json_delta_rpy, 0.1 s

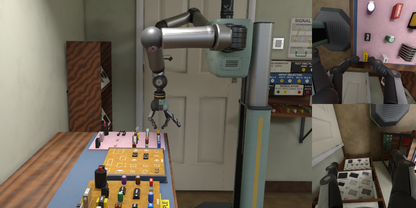R 390 -396 1023, 0 0 -100, 0 100 0, 126, tips 0 -75 145, 23 74 147, 0 74 147, -23 74 147. L 381 24 810, 0 0 -100, 100 0 0, 21, tips 0 20 145, 23 -102 129, 0 -19 146, -23 -102 129. Base. Camera 410 1599 1237, -1 -98 -19, -100 0 1

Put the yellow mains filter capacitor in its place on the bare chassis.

{"left": {"position": {"x": 1.3, "y": -1.7, "z": -2.7}, "grip": 0.18}}
